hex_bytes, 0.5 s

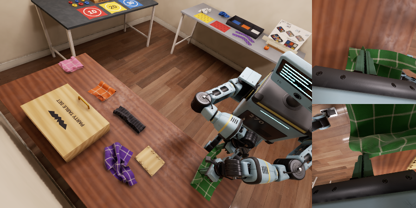R 565 881 445, -25 94 21, -64 0 -77, 2. L 428 881 292, -26 94 21, 64 0 77, 2. Base. Camera 1005, 15 76 63, 98 -19 0

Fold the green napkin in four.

7AF7FD81981E808811FE684F7FF816800800800F647FF864802
